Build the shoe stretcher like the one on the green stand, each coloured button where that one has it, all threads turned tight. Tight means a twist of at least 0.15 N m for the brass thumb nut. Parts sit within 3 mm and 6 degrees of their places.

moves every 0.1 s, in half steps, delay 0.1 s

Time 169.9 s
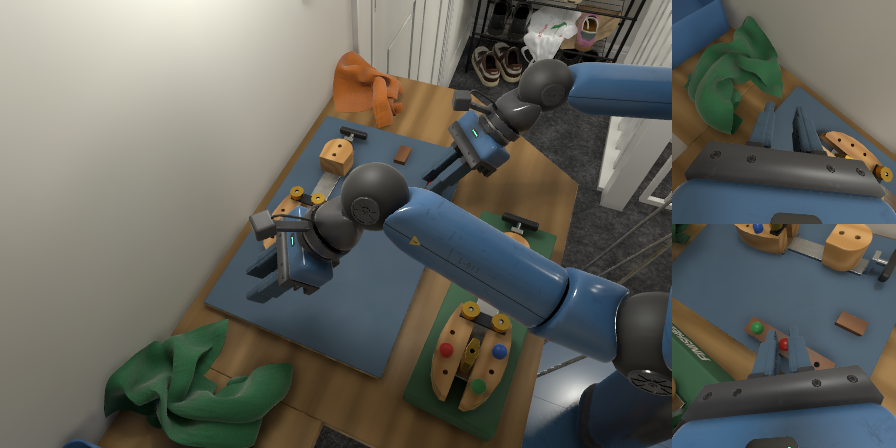C555 R526661380432571481474501597017e646617384 L459646325429570492489500599028e569620292

R492448498500498500500
R462448490500496500500
R428460480500496500500
R406474472500494500500
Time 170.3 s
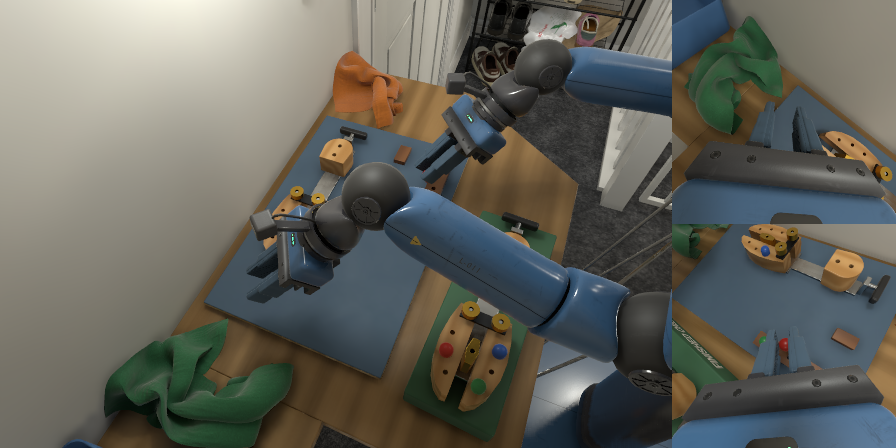C555 R518651377432571480472501596017e637619385 L459646325429570492489500599028e569620292

R396482470500492500500
R392484468500492500500
R392484468500492500500
R394484470500492500500
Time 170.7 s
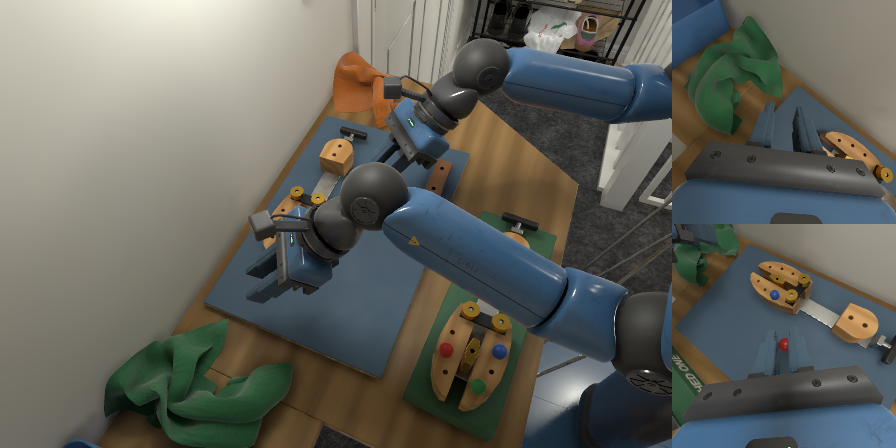C555 R494648371434571476466501594017e612620386 L458646325429570492489500599028e569620292

R396484470500492500490
R396484468500492500500
R396486470500492502500
R402498472500494502500
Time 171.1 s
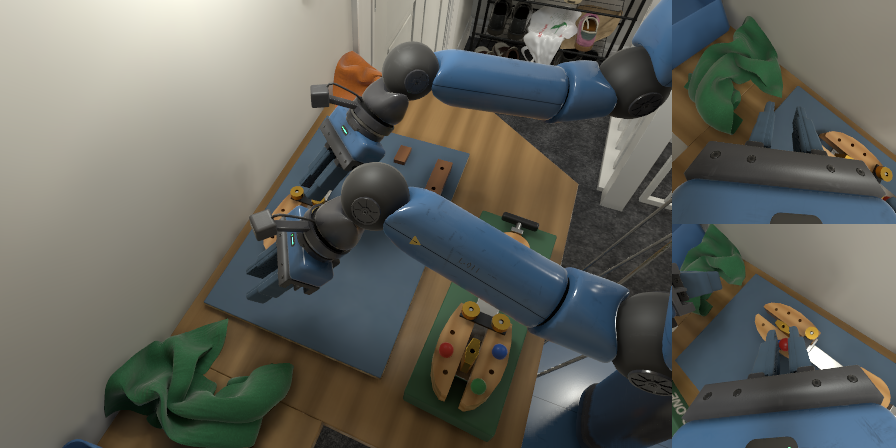C555 R470644364435571472460500592017e588614384 L459646325429570492489500599028e569620292

R416512476500494500500
R452534486
R486548496
R502536502
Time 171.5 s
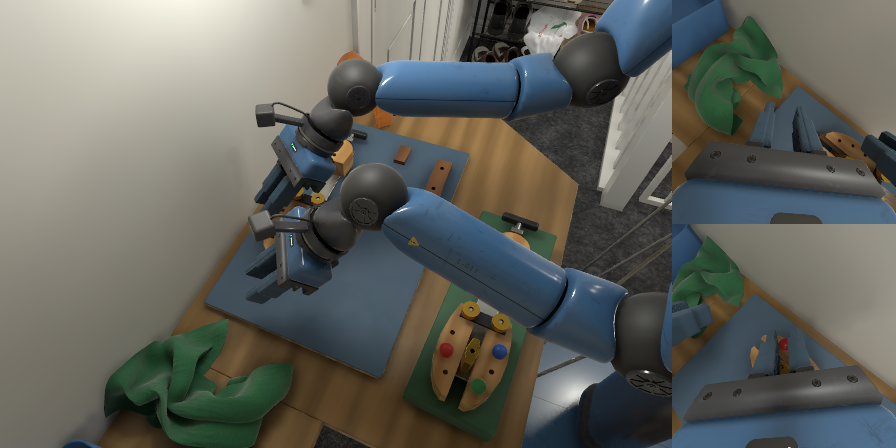C555 R458651360436571470458501591017e576608383 L458647325429570492489500599028e569620292

hold
hold
hold
R500508500
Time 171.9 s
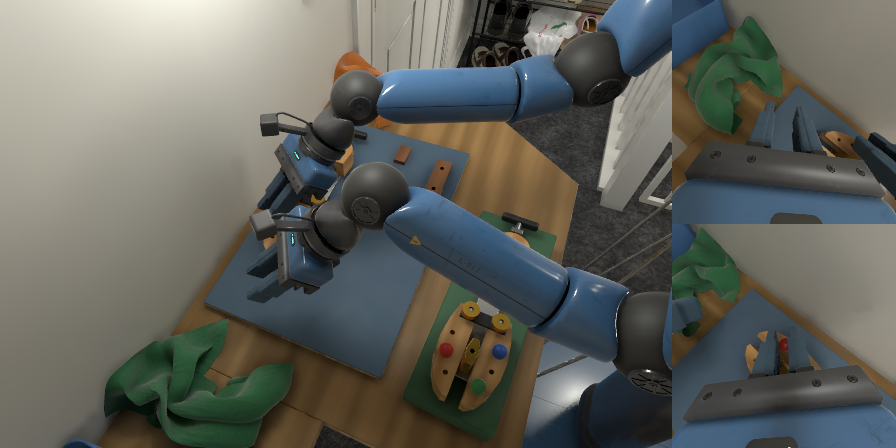C555 R459652361436571470458500591017e576608383 L459646325429570492489500599028e569620292

R500514500
R500514500
R500510500
R500506500
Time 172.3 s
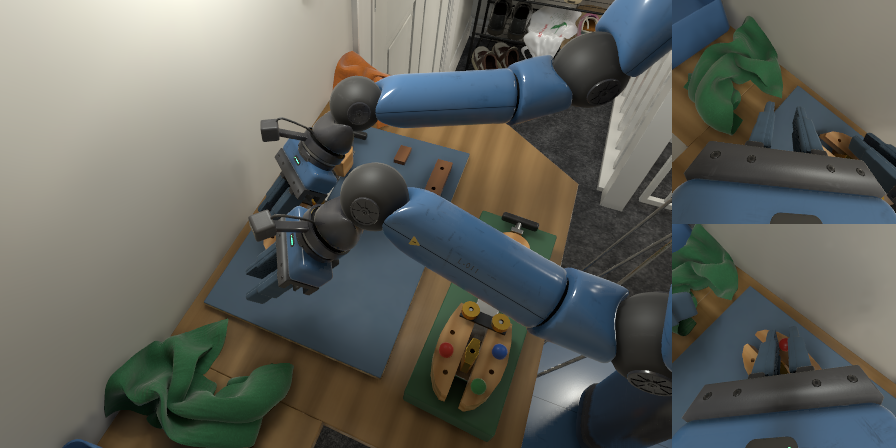C555 R458655361436571470458500591017e576608383 L459646325429570492489500599028e569620292

hold
hold
R502506500
R502512500500502500510
R500510500500502500507
